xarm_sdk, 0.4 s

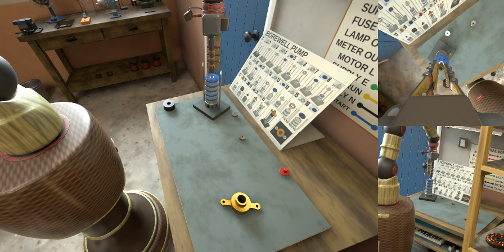R 636 -86 218, 1 0 -100, -77 -64 -1, 16. Base. Camera 218 -561 555, 36 59 -72, 81 -58 -8
arm.set_servo_cartesian([635.9, -86.3, 218.2, -179.7, -0.2, -50.3])
arm.set_gripper_position(101)
base.move(0.0, 0.0, 0.0)

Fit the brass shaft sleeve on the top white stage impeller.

arm.set_servo_cartesian([635.5, -87.5, 214.7, -179.7, -0.3, -50.3])
arm.set_gripper_position(70)
